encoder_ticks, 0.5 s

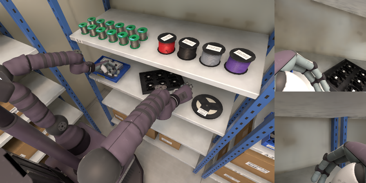R joints 12 -14 7 126 56 -14 -30, 555 -321 1084, 68 26 -68, 64 -67 38, 14, tips 15 26 139, 23 55 140, 6 55 140, -9 32 69, -22 32 62. L joints 9 -6 13 124 62 22 -32, 509 94 1060, 16 -78 -60, -99 -13 -9, 7, tips 16 -31 138, 23 -53 139, 6 -54 139, -9 -32 69, -22 -32 61. Torso joints 440. Camera 13 -450 1726, 50 40 -77, 52 -85 -10
2182,1885,2126,3484,2685,1888,1708,14,15,26,139,23,55,140,6,55,140,-9,32,69,-22,32,62,2154,1976,2195,3455,2756,2298,1685,7,16,-31,138,23,-53,139,6,-54,139,-9,-32,69,-22,-32,61,440

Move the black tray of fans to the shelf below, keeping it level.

2025,1991,1987,3529,2143,1778,1982,16,15,25,140,23,57,141,6,57,141,-9,32,69,-22,32,63,2114,2036,2247,3441,2692,2189,1628,16,15,-26,140,24,-57,141,6,-58,141,-9,-32,71,-22,-31,62,439
